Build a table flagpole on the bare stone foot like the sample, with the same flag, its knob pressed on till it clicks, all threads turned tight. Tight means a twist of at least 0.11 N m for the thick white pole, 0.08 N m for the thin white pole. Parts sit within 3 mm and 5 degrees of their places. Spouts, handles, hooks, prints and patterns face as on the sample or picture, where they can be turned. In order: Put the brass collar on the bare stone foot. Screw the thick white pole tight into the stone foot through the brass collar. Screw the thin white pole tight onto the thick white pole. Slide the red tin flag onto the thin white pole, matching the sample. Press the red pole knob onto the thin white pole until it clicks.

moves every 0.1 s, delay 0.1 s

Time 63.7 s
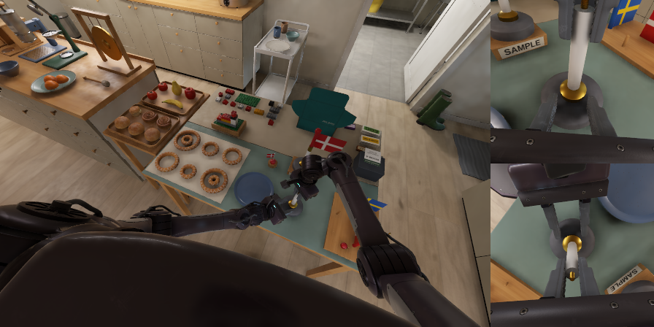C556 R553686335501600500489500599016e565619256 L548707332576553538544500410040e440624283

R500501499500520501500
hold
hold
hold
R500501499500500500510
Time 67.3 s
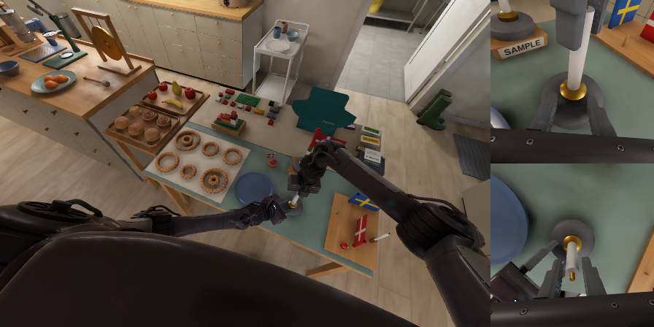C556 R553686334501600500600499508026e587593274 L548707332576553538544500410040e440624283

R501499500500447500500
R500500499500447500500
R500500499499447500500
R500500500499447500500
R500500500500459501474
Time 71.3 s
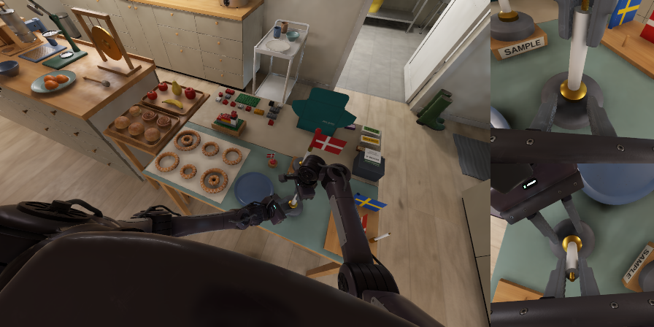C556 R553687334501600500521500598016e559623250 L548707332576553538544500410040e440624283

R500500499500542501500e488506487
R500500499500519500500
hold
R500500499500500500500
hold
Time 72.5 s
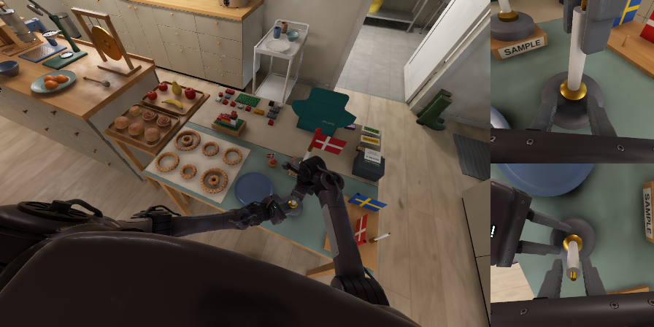C556 R553687334501600500556500583026e556625247 L548707332576553538544500410040e440624283

R500500501500466500500
R501500501500451501500
R501500500500447501500
R501500499500447500500
R500499500500447500500e513492516
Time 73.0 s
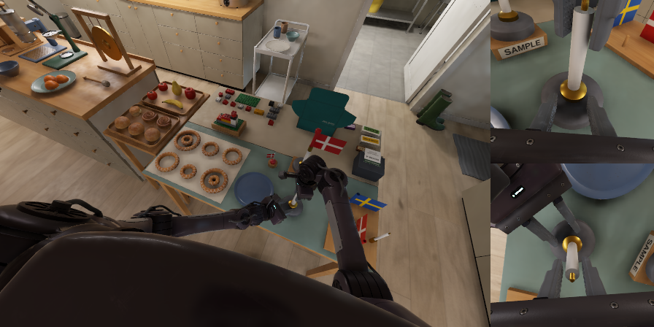C556 R553687334500600500484500599026e560623250 L548707332576553538544500410040e440624283

R500500500499447500500
R501500500499447500500
R500500500500447501500
R500500500500447501500
R501500499499447500500
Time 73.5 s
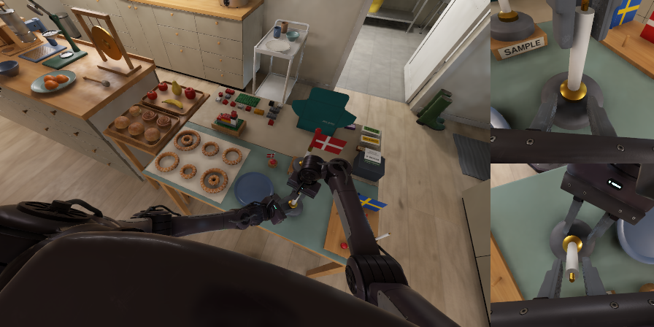C556 R553687334500600501407500537026e569617258 L548707332576553538544500410040e440624283

R501499499499448500500
R500499500500448500500
R500500500500447500500
R500500500500447500500
R500500500499447500500
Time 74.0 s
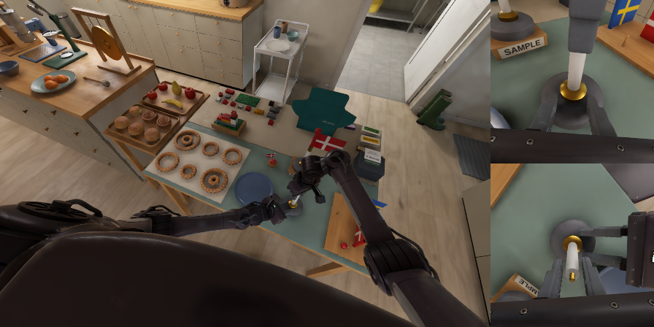C556 R553687334501600500420501440026e577611263 L548707332576553538544500410040e440624283

R500500500499447500500
R500499500500447501500
R500499500500447501500
R500500499500447500500
R501500499500447500500
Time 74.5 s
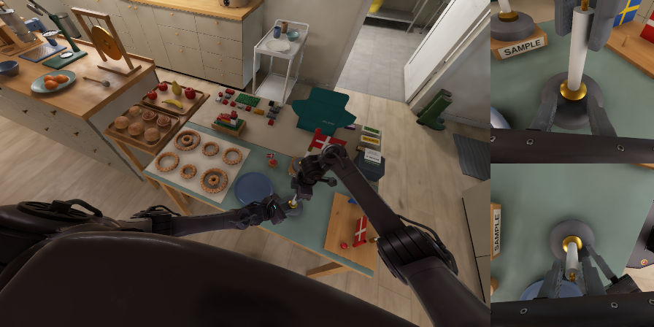C556 R553687334500600500519500402026e582605267 L548707332576553538544500410040e440624283

R500500500500447500500
R500500500500446500500
R500499500500446500500
R500499500500447500500
R500500500500447500500
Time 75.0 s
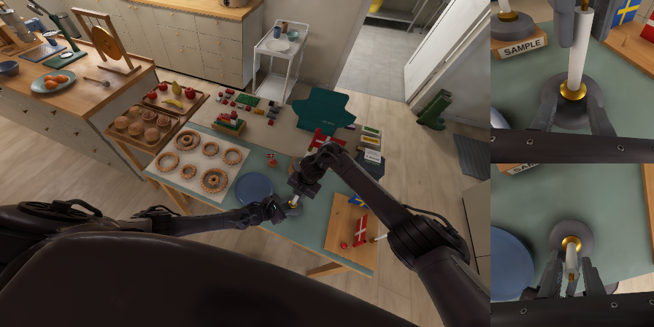C556 R553687334501600500594499466026e585599271 L548707332576553538544500410040e440624283

R500500500500447500500
R500499500500447500500
R500500500499459500474
R500500500499481500500
hold
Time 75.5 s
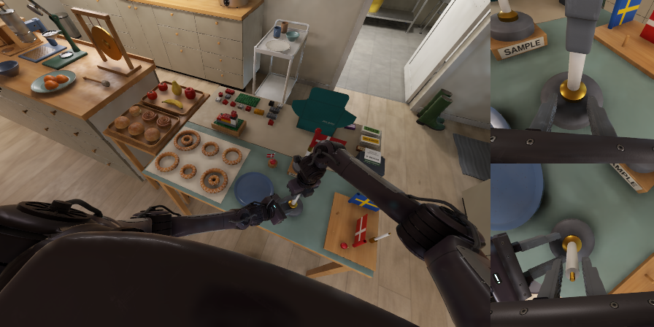C556 R553687334501600500591499542026e587594274 L548707332576553538544500410040e440624283

hold
R501500499500512500500
R501500499501534500500
R500500499501550500500
R500500499500554500500
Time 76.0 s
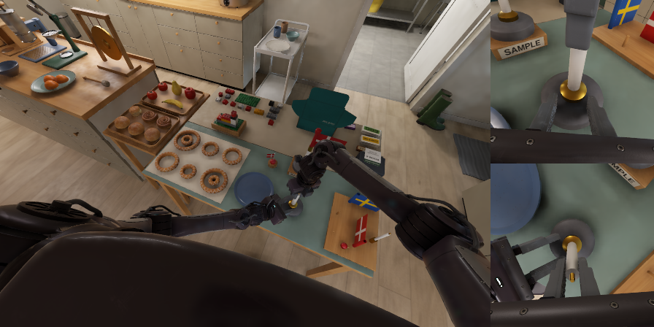C556 R553687334501600500600499509016e586597272 L548707332576553538544500410040e440624282

R500500499500554500500
R500500499500555500500
R500500499500554500500e492513493
R500500499500554500500
R500500499500555500500
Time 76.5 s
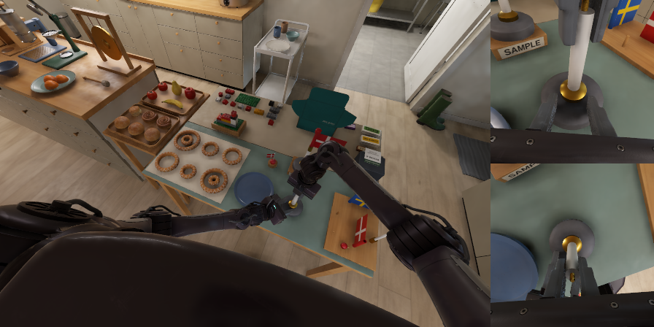C556 R553687334500600500549500413016e583603268 L548707332576553538544500410040e439624282

R500500499500554500500
R500500499500554500500
R500500500500554500500
R500500500500554500500
R500500500500555499500
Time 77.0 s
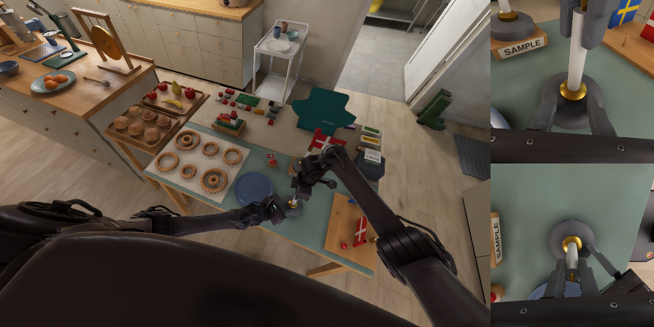C556 R553687334500600500449500414016e579609265 L548707332576553538544500410040e439624283

R500500500500555500500
R500500500500554500500
R500500500500554500500
R500500500501554500500e484512490
R500500500501554500500
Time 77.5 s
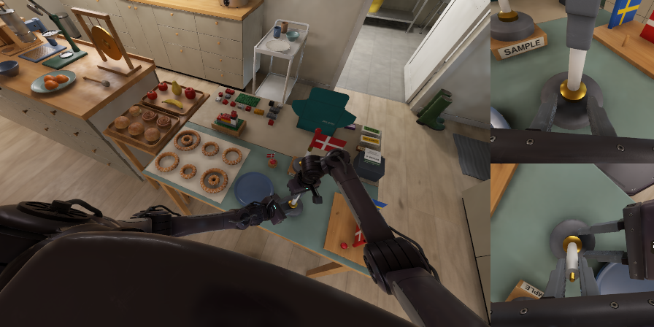C556 R553687334500600500400500501016e572615261 L548707332576553538544500410040e440624283

R500500500501554500500
R500500500500554500500
R500501500500554500500
R501501500500554500500
R501501500500554500500
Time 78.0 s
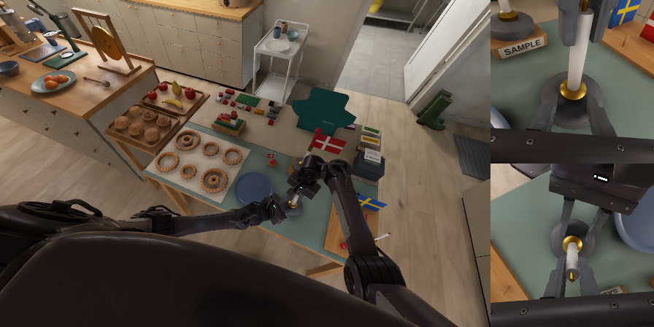C556 R553687335500600500451500587016e562621253 L548707332576553538544500410040e440624283

R501501500500554500500
R501501500500554500500
R501501499500554500500
R499501499501554500500
R499501500501555500500
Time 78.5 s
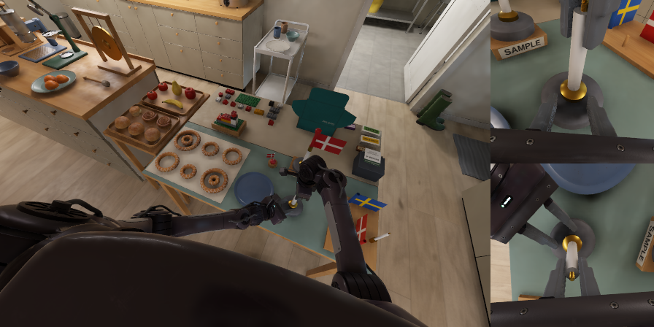C556 R553687334500600500541500591016e556625246 L548707332576553538544500410040e440624283

R499501500500555500500
R500501500500542500500
R500501500500519500500
hold
hold
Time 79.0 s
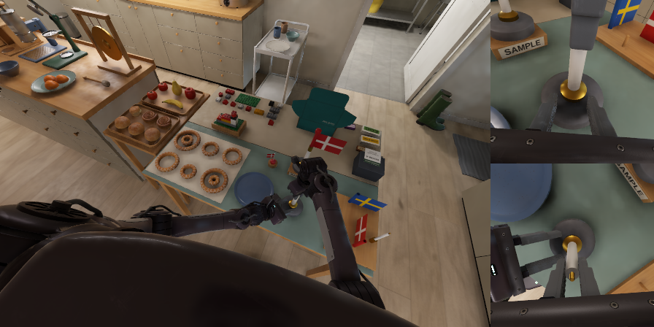C556 R553687335500600500590500544016e554625245 L548707332576553538544500410040e440624283

R500501500500500500500
R500501500500500500520
hold
hold
hold
hold
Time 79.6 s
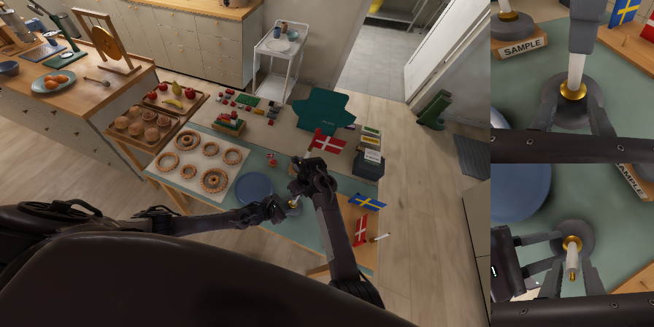C556 R553687334500600500590500543036e554625245 L548707332576553538544500410040e440624283

hold
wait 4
R501500501
hold
hold
hold
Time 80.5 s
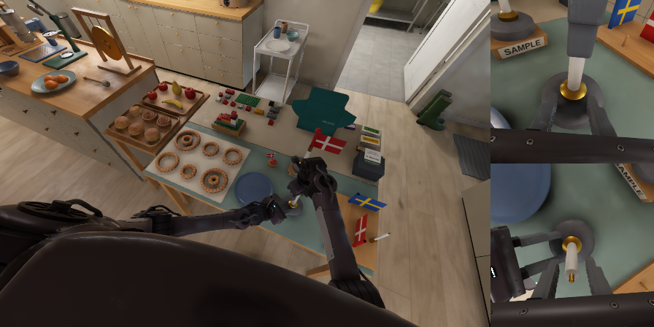C556 R553687335500600500590500544036e554625245 L548707332576553538544500410040e440624283

R500497499
R500493499
R501485500
R501478500500502500492
R505474497500508500500
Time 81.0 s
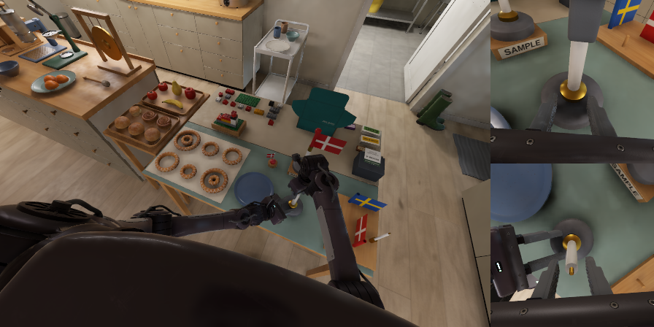C556 R553681335500600500591500543036e554625244 L548707332576553538544500410040e440624283

R511472494500514500500
R521477489500521500500e510502494
R531485484499528500500e518502492
R542492478499534500500e522502489
R547498476500536500500e520502487
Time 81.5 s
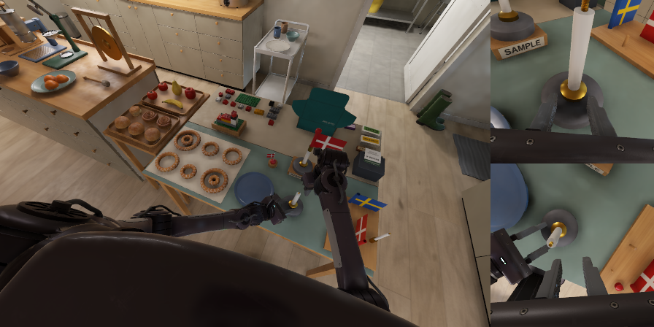C556 R569670327500600500600500493028e559627240 L548707332576553538544500410040e440624283

R549502475500536500500e519501487
R549502475500536499500
R549501475499536499500
R549502475499536500500e518497494
R549502476500536500500e518497496
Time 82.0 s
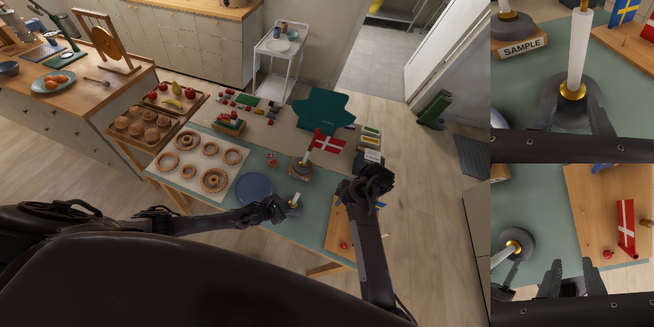C556 R594671314500600500576500435028e569627234 L548707332576553538544500410040e440624283

R549501476500536500500e519496498
R548501476499536500500
R548502476499535499500
R544504477499533499500
R540504479500529500500
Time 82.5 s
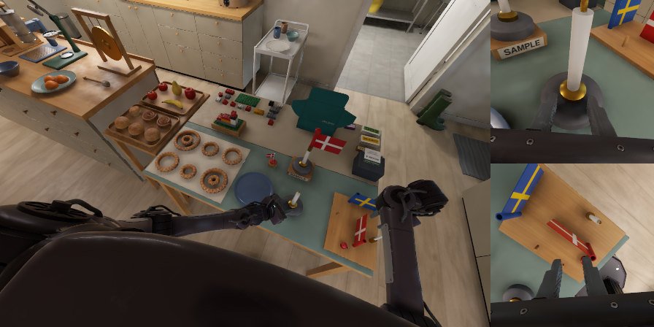C556 R620672301500600500518500402028e577625233 L548707332576553538544500410040e439624283

R531506485500522500500
R520507490499516499500
R509506495499508499500
R503505498500503499500
R500503499
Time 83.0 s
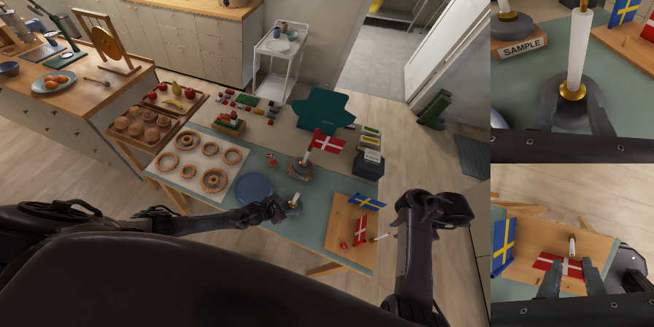C556 R630676296500600500492500400028e577624237 L548707332576553538544500410040e439624283

hold
hold
R500505500
R500510501
R499517501
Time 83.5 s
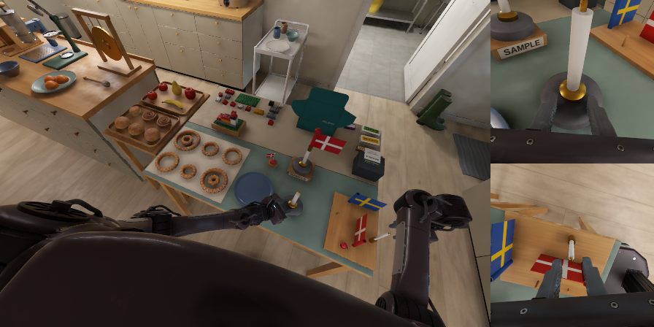C556 R631678296500600500492500400028e575624239 L548707332576553538544500410040e439624283

R499522501
R499524500
R499522500e484496521
R499517500e489495518
R499510500e494496511
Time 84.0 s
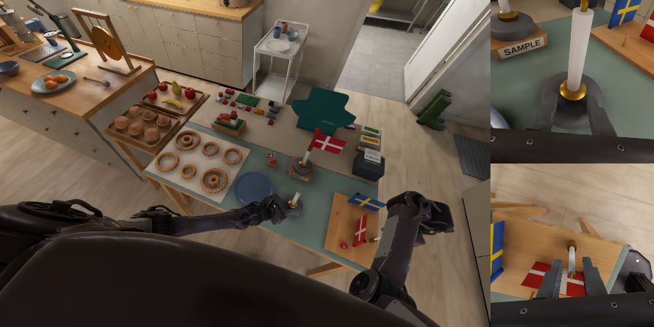C556 R630690296500600500492500400028e566623249 L548707332576553538544500410040e439624283

R500504500
hold
R499500500500500500500
R499500500500500500472
hold
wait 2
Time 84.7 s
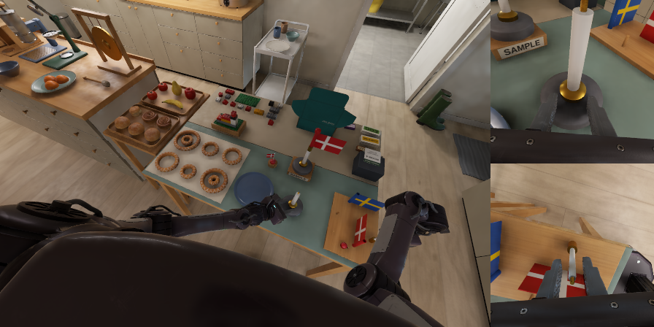C556 R630692296500600500492500400028e565622250 L548707332576553538544500410040e439624283

hold
hold
hold
hold
R500496500
R500492500
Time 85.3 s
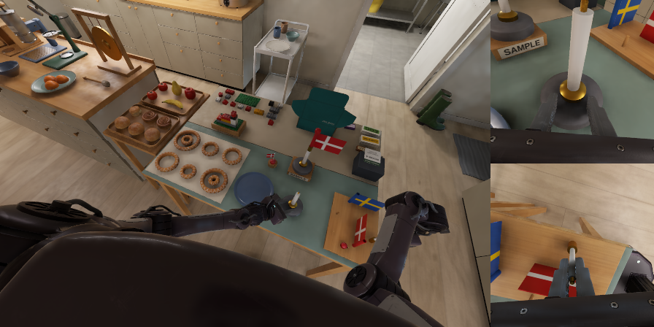C556 R630691296500600500492500400008e565622250 L548707332576553538544500410040e439624283

R500485500500498500500
R500477500500494500500
R501467500500487500500
R498462502500479500500e535501464
R490463504500469501500e524502463
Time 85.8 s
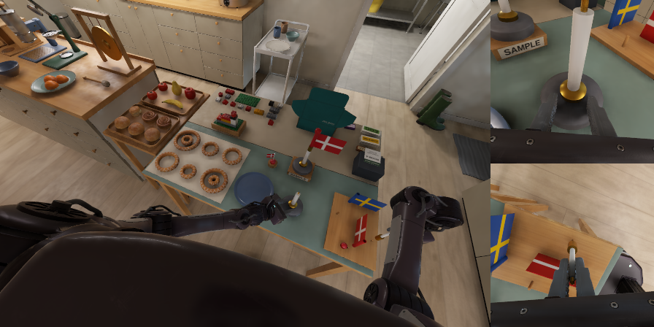C556 R630675296501600500518500402008e577623238 L548707332576553538544500410040e439624283

R481466507499461501500e513501473
R472473513500457501500e505501485
R463480518500454501500e498503493
R458486522500454500500
R455490523500454500500
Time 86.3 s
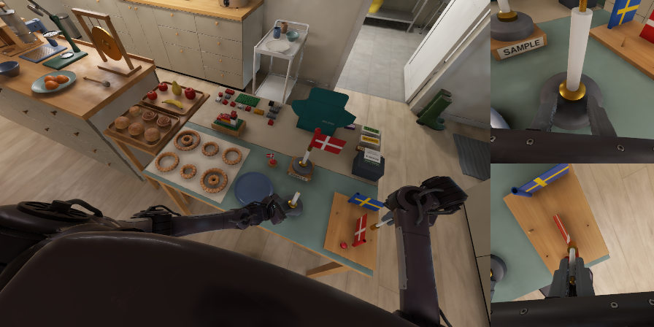C556 R614663304500600500581500442008e579624230 L548707332576553538544500410040e439624283

R453491523500454500500
R453490523500454501500
R454490523500455501500
R453491524501455501500
R453491524501454500500
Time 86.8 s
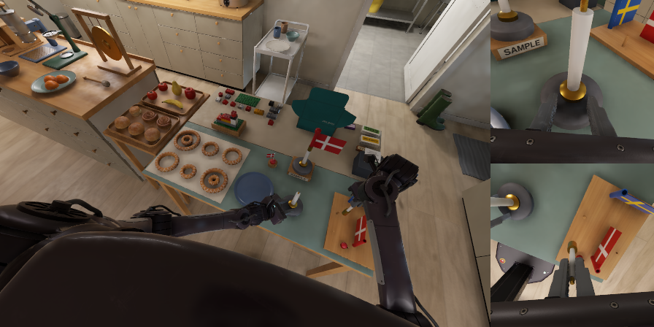C556 R586658318500600500594500535008e572626235 L548707332576553538544500410040e439624283

R454491524500454500500
R454491523500454501500
R454491523500455501500
R457493521500458500500
R462496519500462500500
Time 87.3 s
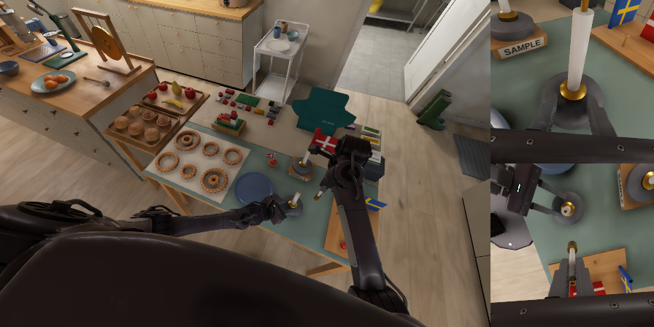C556 R563654329501600499542500591008e563625244 L548707332576553538544500410040e440624283

R470499515500470501500
R479501510501478501500
R488503505501488501500
R496503502500495500500
hold
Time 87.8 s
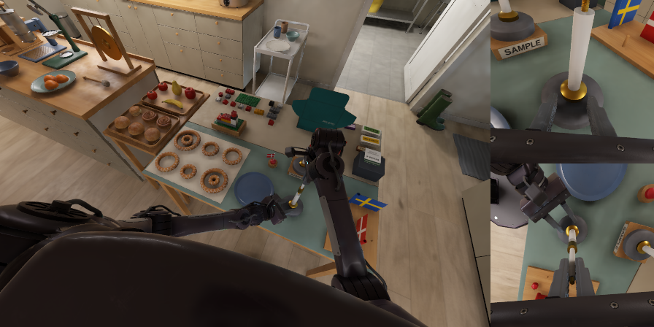C556 R553654335500600500506500600008e557624248 L548707332576553538544500410040e440624283

hold
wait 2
R500500499
R500502499
R501504499
R501505499
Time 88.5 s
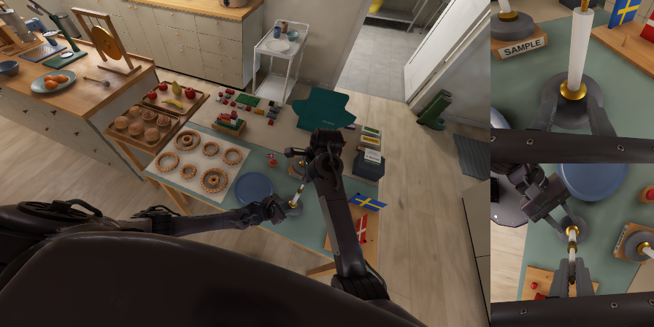C556 R553655334500600500506500600008e557624248 L548707332576553538544500410040e440624283

R501505499
R500505500
R500505500
R500505500
R501504500
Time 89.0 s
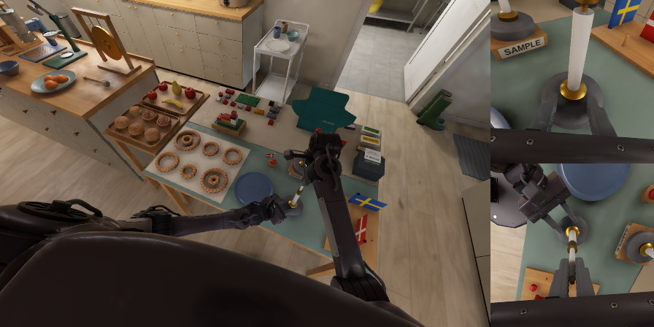C556 R553658334500600500507500600008e557624247 L548707332576553538544500410040e440624283

hold
hold
R500502499500500500510
R500502499500500500509
hold
hold
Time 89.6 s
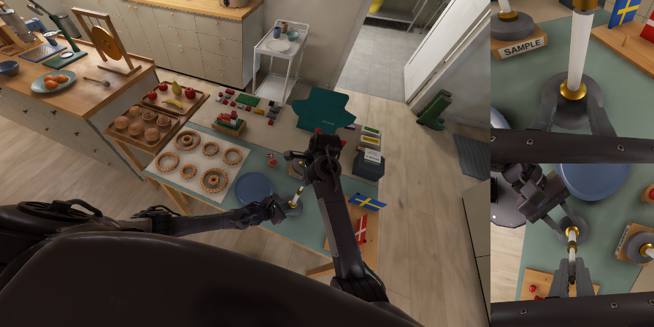C556 R553659334500600500507500600016e557624247 L548707332576553538544500410040e440624283

hold
hold
R501499500500496500500
R501499500500477500500
R500500500500457500500
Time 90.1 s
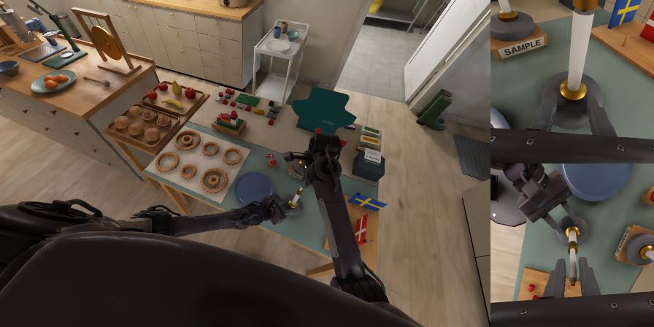C556 R553659334500600500491500600017e556625247 L548707332576553538544500410040e440624283

R500500500500447500500
R501500500500446500500
R501500500500446500500
R500500500500450500483
R501500500499470500500
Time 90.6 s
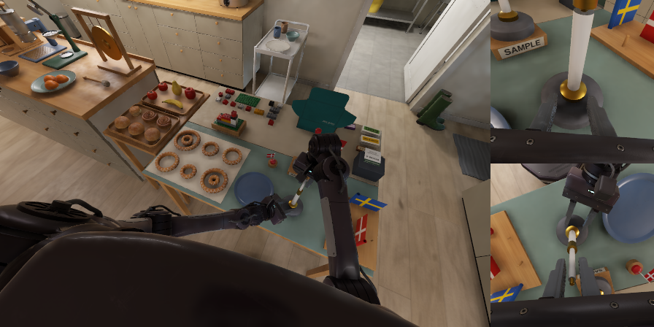C556 R553659335500600500409500541017e551625247 L548707332576553538544500410040e440624283

hold
R501500500500499500500
R500500499500503500500
R500500499500523500500
R501500500500544500500
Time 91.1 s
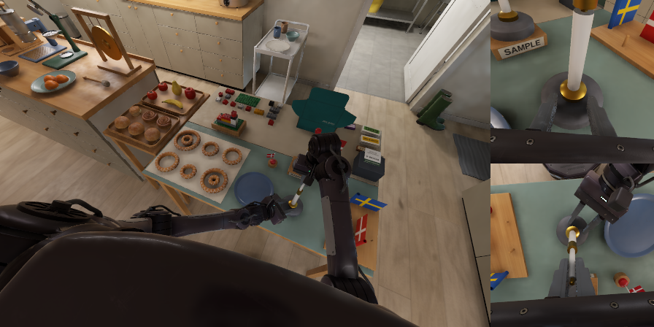C556 R553659334500600500414500551008e551625247 L548707332576553538544500410040e440624283

R501500500500553500500
R501500499500554500500
R500500499500554500500
R500500500500554500500
R500500500500554500500
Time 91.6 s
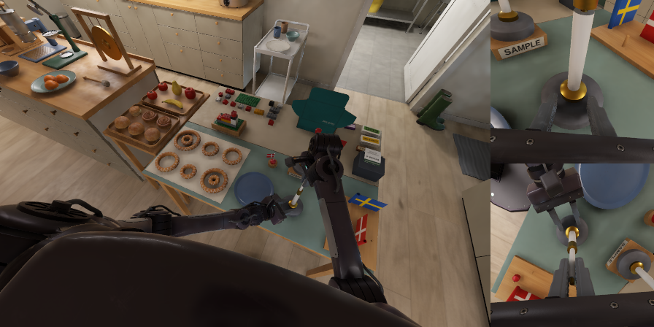C556 R553659335500600500510500599008e557624247 L548707332576553538544500410040e440624283

R501500499500550500500
R500500499500531499500
hold
R501500500500501500500
hold
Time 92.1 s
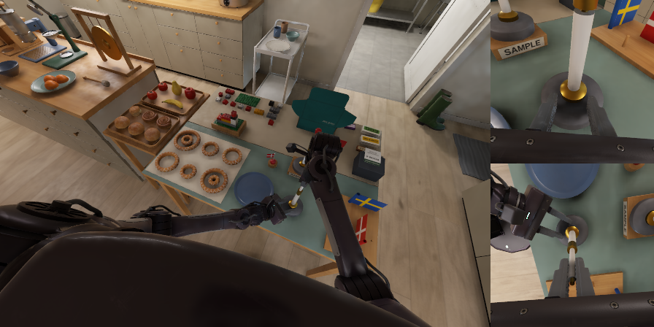C556 R553659335500600500546500589008e559624248 L548707332576553538544500410040e440624283

hold
R500500500500500500510
R501500500500500500509
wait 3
R500500499
R500500499500496500500
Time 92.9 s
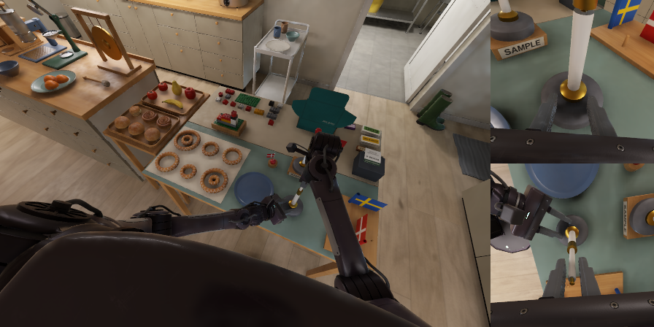C556 R553659335500600500546500589017e559624248 L548707332576553538544500410040e440624283

R500500500500477500500
R500500500500456500500
R500500500500447500500
R500500500500446500500
R501500500500446500500
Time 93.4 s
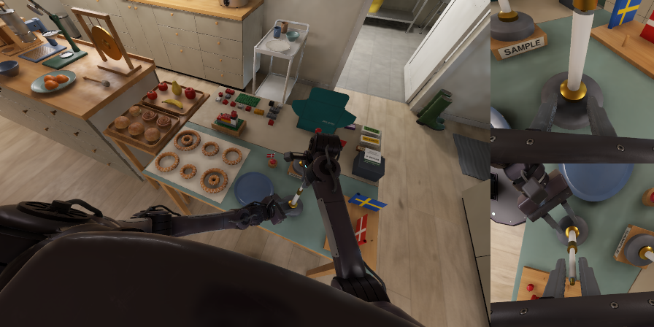C556 R553659335500600500472500596017e556625247 L548707332576553538544500410040e440624283

R501500499500446500500e487500500
R501500499500446500500
R500500500500450500483
R500500500499470500500
hold
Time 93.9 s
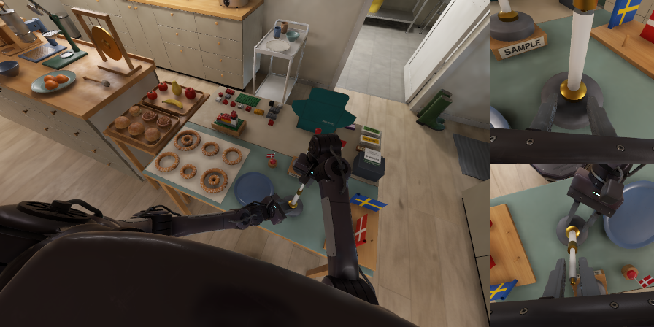C556 R553659335500600500409500541017e550624247 L548707332576553538544500410040e440624283

R501500500500499500500
R501500500500503500500
R501500500500523500500
R501500500500544500500
R501500500500553500500
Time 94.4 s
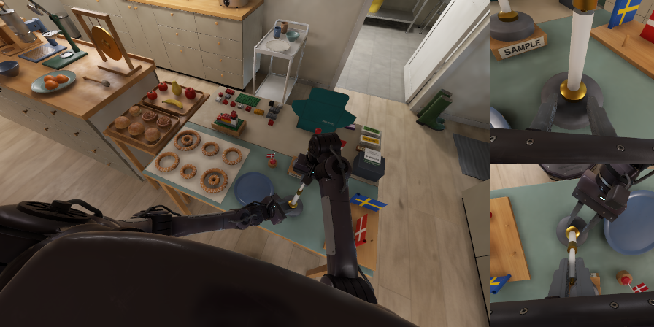C556 R553659335500600500419500559008e552625247 L548707332576553538544500410040e440624283

R500500500500554499500
R501500500500554499500
R501500499500554500500
R501500499500554499500
R501500500500554499500
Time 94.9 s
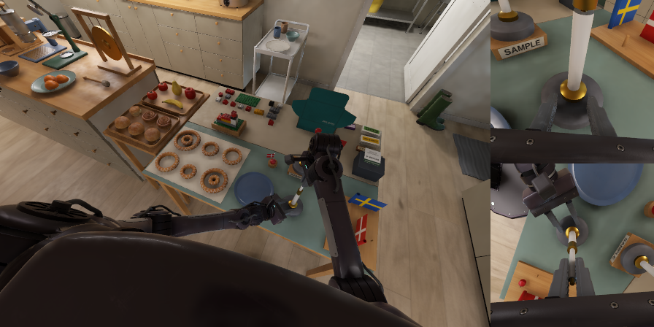C556 R553659334500600500520500598008e558624247 L548707332576553538544500410040e440624283

R501500500500554500500
R501500499500550500500
R501500499500531500500
R500500499500511500500
hold
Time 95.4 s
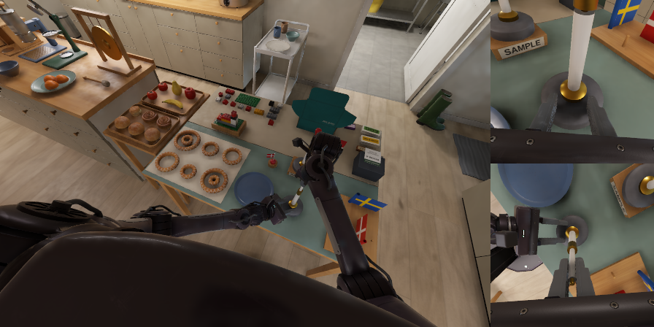C556 R553659334500600500579500562008e561623249 L548707332576553538544500410040e440624283

hold
R501500500500499500510
R501500500500499500509
hold
hold
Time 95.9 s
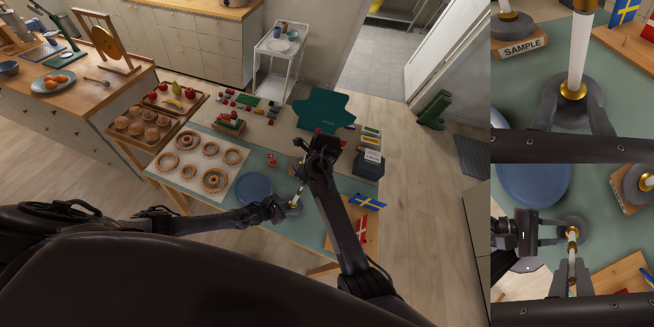C556 R553659335500600500578500562016e561623249 L548707332576553538544500410040e440624283

R500500500500496500500
R500500500500477500500
R500500499500456500500
R500500499500448500500
R500500499500446500500
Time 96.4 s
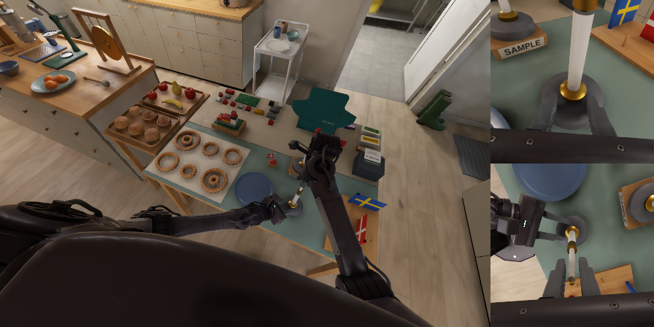C556 R553659334500600500534500594017e559624248 L548707332576553538544500410040e440624283

R501500500500446500500
R501500500500446500500
R501500500500446500500
R500500500500446500500
R500500500500446500500
